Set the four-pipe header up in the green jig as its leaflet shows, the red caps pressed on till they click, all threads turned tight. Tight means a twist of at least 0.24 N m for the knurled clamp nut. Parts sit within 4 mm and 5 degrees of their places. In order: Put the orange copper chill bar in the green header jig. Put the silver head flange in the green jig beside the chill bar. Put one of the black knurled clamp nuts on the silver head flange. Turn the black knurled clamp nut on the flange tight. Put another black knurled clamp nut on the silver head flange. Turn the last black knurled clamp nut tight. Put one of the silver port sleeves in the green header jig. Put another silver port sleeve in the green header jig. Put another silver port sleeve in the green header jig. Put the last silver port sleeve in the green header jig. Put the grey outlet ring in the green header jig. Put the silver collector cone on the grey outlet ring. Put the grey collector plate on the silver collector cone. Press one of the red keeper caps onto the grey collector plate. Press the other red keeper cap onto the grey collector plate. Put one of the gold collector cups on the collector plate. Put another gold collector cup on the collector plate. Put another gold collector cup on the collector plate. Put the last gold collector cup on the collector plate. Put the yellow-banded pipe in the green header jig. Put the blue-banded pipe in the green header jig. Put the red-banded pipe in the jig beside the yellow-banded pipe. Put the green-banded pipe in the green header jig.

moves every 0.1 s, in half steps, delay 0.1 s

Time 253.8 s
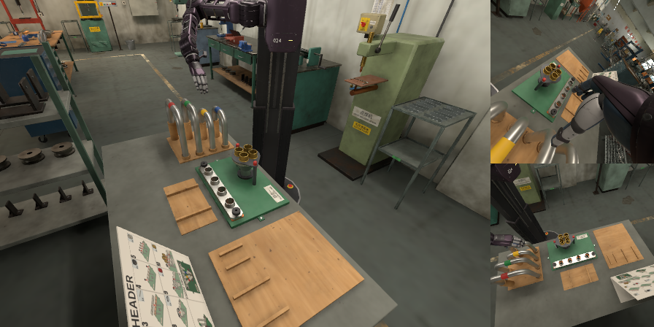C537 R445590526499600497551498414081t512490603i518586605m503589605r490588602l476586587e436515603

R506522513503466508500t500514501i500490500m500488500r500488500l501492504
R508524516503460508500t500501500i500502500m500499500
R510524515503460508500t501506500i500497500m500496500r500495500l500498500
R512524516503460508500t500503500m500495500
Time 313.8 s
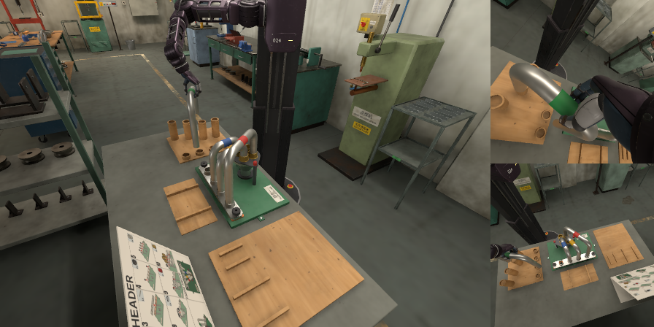C537 R432598528474597498596526509028t514519605i518560605m503559606r490559602l477556592e427516580

R547488447500542500500
R546490445500542500500
R546492445500542500500
R546494445500542500500t498522493m501492497
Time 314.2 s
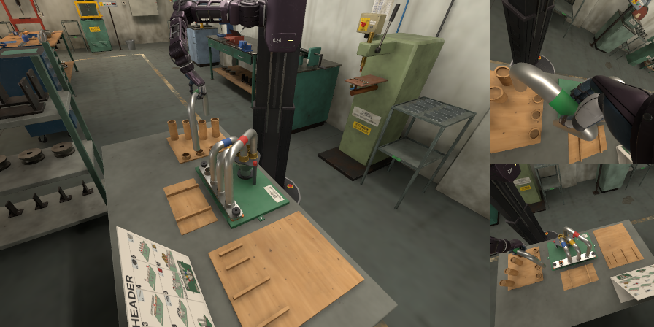C537 R440597518475597506595526482028t514519605i518560605m503559606r490559602l477556592e425517574

R546496445500542500500
R546496445500542500500
R546496445500542500500
R543498444500542500500
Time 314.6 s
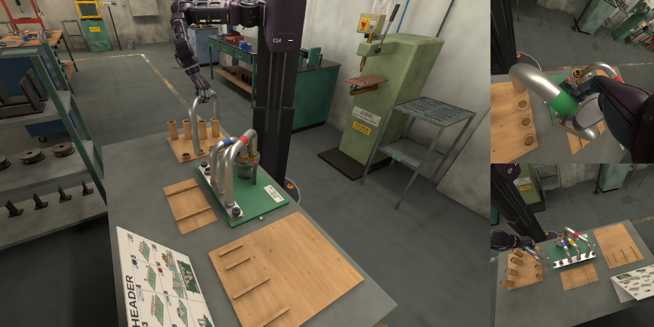C537 R449597507477597513586526457028t514519605i518560605m503559605r490559602l477556592e425519566

R543500444500542500500
R543502444500542500500
R541504446498542501500
R541504446498542501500
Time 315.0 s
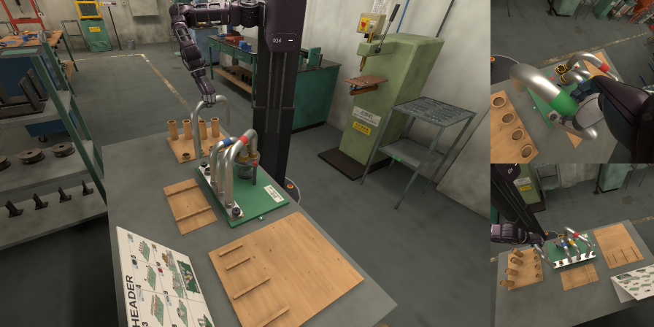C537 R457598497482596519570526434028t513519605i518560605m503559605r490559602l477556592e425521556

R541506446499542498500
R540506444499542498500e510510441
R540510444500542500500e514510437
R540512444498542501500e517512437
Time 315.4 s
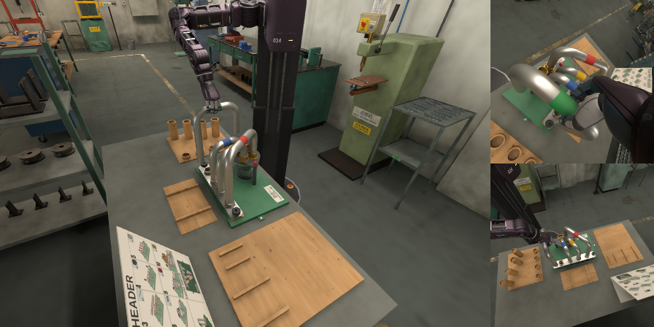C537 R464600486488597523550526417028t513519605i518560605m503559605r490559602l477556592e427524545

R541514446498542501500e520514438
R538514452498538501500t497522493l501499500
R527508468500526500500
hold
